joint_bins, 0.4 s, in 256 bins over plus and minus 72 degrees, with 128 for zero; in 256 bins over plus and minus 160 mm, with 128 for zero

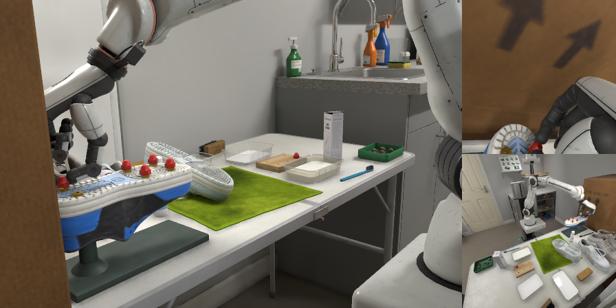R joints -36 16 92 11 44 -46, 550 448 857, 1 3 -100, 54 84 2, 1, tips 25 49 154, 26 82 157, 9 62 97, -14 59 86, -30 57 78. Torso joints 282. Base. Camera -112 767 1072, 66 -71 -24, -74 -67 -3

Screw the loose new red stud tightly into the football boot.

120 124 134 90 118 195 0 128 128 128 128 128 128 128 128 128 128 128 128 128 128 128 128 128 128 128
